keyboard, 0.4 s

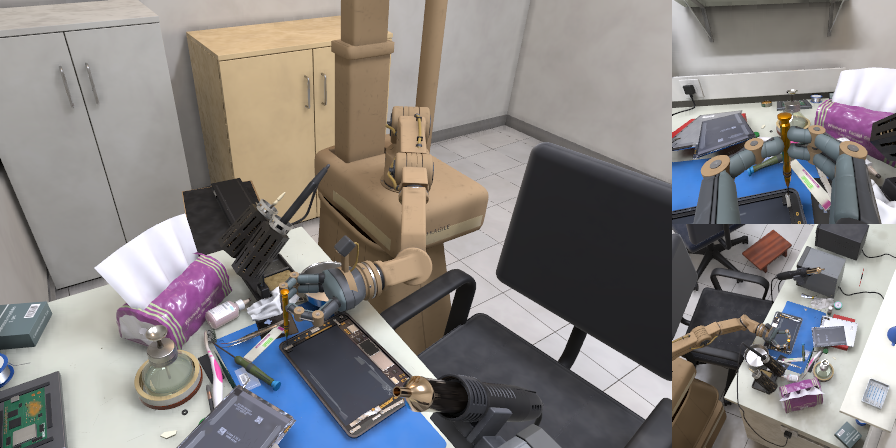R -77 490 517, -90 -1 -44, -44 0 90, 2, tips 0 -7 107, 10 10 110, -10 9 110. Camera 1337, 0 55 83, 100 0 0

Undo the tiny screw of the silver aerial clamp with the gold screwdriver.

> f4 s2 x2
